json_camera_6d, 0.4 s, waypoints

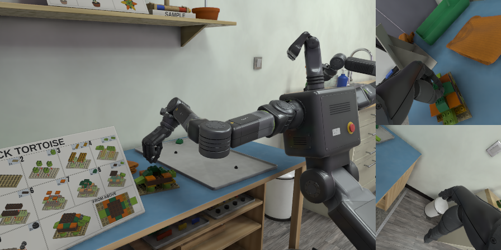R 677 -146 1703, 0 97 23, -58 -19 79, 96, tips 15 -12 123, 21 106 124, 4 106 125, -13 107 122, -28 104 102. L -135 137 1221, 0 97 23, 88 -11 46, 0, tips 16 -40 122, 17 -53 123, 7 -44 73, -10 -40 65, -21 -39 58. Base. Camera 1254, 0 -97 -23
{"right": {"position": [0.677, -0.146, 1.703], "rotation": [-0.812, 0.134, -0.568, -0.584, -0.188, 0.790], "gripper": 0.096, "thumb": [0.015, -0.012, 0.123], "index": [0.021, 0.106, 0.124], "middle": [0.004, 0.106, 0.125], "ring": [-0.013, 0.107, 0.122], "little": [-0.028, 0.104, 0.102]}, "left": {"position": [-0.135, 0.137, 1.221], "rotation": [-0.471, -0.204, 0.858, 0.882, -0.111, 0.457], "gripper": 0.000, "thumb": [0.016, -0.040, 0.122], "index": [0.017, -0.053, 0.123], "middle": [0.007, -0.044, 0.073], "ring": [-0.010, -0.040, 0.065], "little": [-0.021, -0.039, 0.058]}, "base": [0.000, 0.000, 0.000]}

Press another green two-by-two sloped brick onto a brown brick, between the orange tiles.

{"right": {"position": [0.677, -0.146, 1.703], "rotation": [-0.812, 0.134, -0.568, -0.584, -0.187, 0.790], "gripper": 0.096, "thumb": [0.015, -0.012, 0.123], "index": [0.021, 0.106, 0.124], "middle": [0.004, 0.106, 0.125], "ring": [-0.013, 0.107, 0.122], "little": [-0.028, 0.104, 0.102]}, "left": {"position": [-0.135, 0.141, 1.221], "rotation": [-0.471, -0.203, 0.859, 0.882, -0.110, 0.457], "gripper": 0.000, "thumb": [0.017, -0.059, 0.115], "index": [0.020, -0.034, 0.115], "middle": [0.006, -0.044, 0.071], "ring": [-0.010, -0.040, 0.063], "little": [-0.021, -0.039, 0.057]}, "base": [0.000, 0.000, -0.001]}
